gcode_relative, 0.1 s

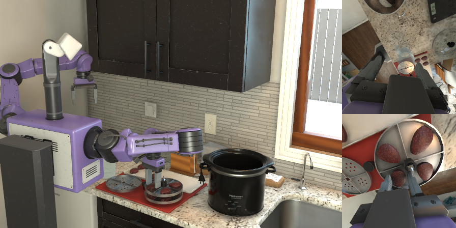R 350 -263 992, 0 0 -100, -27 -96 0, 44. L 481 202 1276, 0 0 -100, 77 -64 0, 94. Base. Camera -1100 -1089 1780, 86 44 -27, 46 -89 1

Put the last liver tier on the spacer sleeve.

T1 G91 G1 X2.8 Y9.6 Z7.1 A0.0 B0.0 C-2.0 S43.9
